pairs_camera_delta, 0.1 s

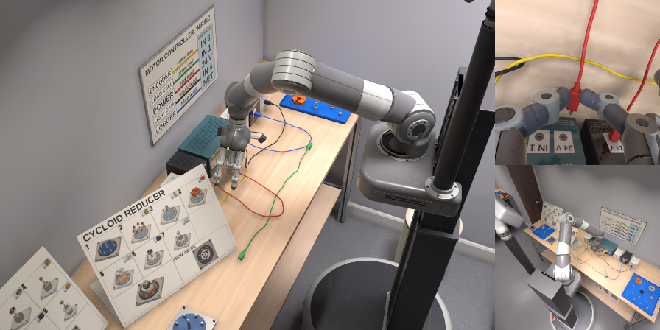R -51 10 1893, -10 83 55, -24 51 -82, 8, tips 0 -20 175, 30 95 177, 0 12 176, -30 98 176. Camera 1346, -1 -74 -68

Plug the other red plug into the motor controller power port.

position x=-10 y=-3 z=+4 rotation rx=+0.0 ry=+0.0 rz=+0.1 grip=-8 thumb thumb_x=+0 thumb_y=+16 thumb_z=-7 index index_x=+0 index_y=+1 index_z=+0 middle middle_x=+0 middle_y=-23 middle_z=-11 ring ring_x=+0 ring_y=+0 ring_z=+0
